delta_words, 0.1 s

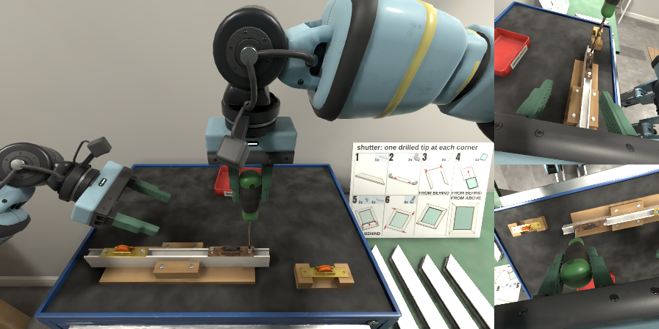R 5 252 252, 0 100 -1, -100 0 -2, 33. L -174 339 285, 83 56 1, 0 2 -100, 70. Base. Head 0 38. Camera 480, 0 61 79, 100 0 0

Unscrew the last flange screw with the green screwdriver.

R down 3 ccw 29 close 32 L right 0
